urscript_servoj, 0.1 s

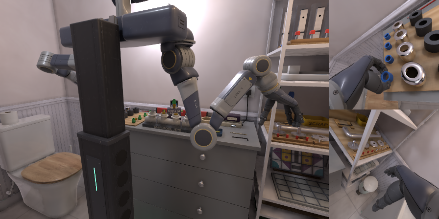R joints 103 29 -30 118 22 -105 1, 209 -564 189, 0 1 -100, 50 -87 -1, 96, tips 15 -12 123, 21 106 124, 4 106 125, -13 107 122, -28 104 102. L joints 105 89 -122 90 71 -23 24, 346 578 59, 0 0 -100, -90 -43 0, 29, tips 15 -24 124, 24 -68 125, 6 -68 125, -10 -40 62, -21 -39 56. Torso joints 680. Base. Camera -524 -485 388, 85 47 -24, 48 -88 -1
servoj([1.7992, 0.5032, -0.5220, 2.0662, 0.3808, -1.8331, 0.0238]) # right
rq_move(0) # right
set_thumb([0.015, -0.012, 0.123]) # right
set_index([0.021, 0.106, 0.124]) # right
set_middle([0.004, 0.106, 0.125]) # right
set_ring([-0.013, 0.107, 0.122]) # right
set_little([-0.028, 0.104, 0.102]) # right
servoj([1.8374, 1.5454, -2.1239, 1.5648, 1.2436, -0.3955, 0.4225]) # left
rq_move(178) # left
set_thumb([0.015, -0.024, 0.124]) # left
set_index([0.024, -0.068, 0.125]) # left
set_middle([0.006, -0.068, 0.125]) # left
set_ring([-0.010, -0.040, 0.062]) # left
set_little([-0.021, -0.039, 0.056]) # left
set_torso([0.680])
set_base([0.000, 0.000, 0.0000])

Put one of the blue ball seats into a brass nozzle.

servoj([1.8003, 0.4991, -0.5232, 2.0654, 0.3786, -1.8292, 0.0215]) # right
servoj([1.8422, 1.6329, -2.1070, 1.6327, 1.3988, -0.3983, 0.2886]) # left
rq_move(217) # left
set_thumb([0.016, -0.034, 0.122]) # left
set_index([0.023, -0.063, 0.124]) # left
set_middle([0.006, -0.062, 0.123]) # left
set_ring([-0.010, -0.040, 0.060]) # left
set_little([-0.020, -0.039, 0.054]) # left
set_torso([0.682])
